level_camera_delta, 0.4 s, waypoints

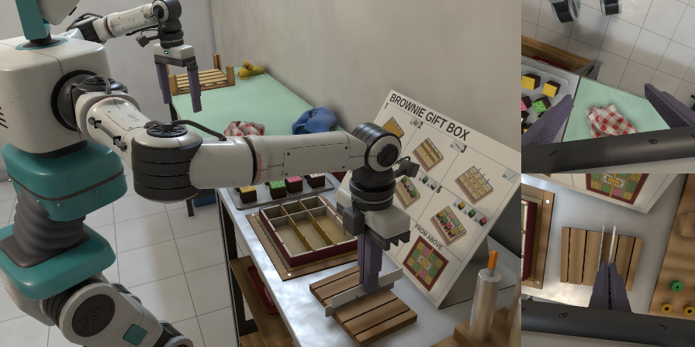R 146 553 619, 0 100 0, 43 0 -90, 1. L -260 424 1273, 0 100 0, -72 0 69, 128. Base. Camera 620, -4 47 88, 100 8 0

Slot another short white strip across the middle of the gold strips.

R471481584500506501499 L500500500
